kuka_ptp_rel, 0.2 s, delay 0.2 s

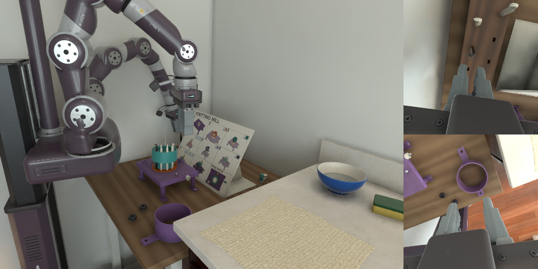R joints 10 -7 18 120 0 50 -10, 329 -233 353, 0 0 -100, 1 -100 0, 36. L joints 28 41 24 84 8 20 -22, 486 403 142, 19 5 -98, 24 -97 0, 13. Torso joints 774. Base. Camera 84 -978 599, 35 88 -32, 93 -37 1

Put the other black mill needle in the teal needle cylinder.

L: PTP_REL {A1 -0.42, A2 2.28, A3 0.05, A4 -1.53, A5 -1.19, A6 -0.94, A7 1.37}
L: GRIP(17.9)
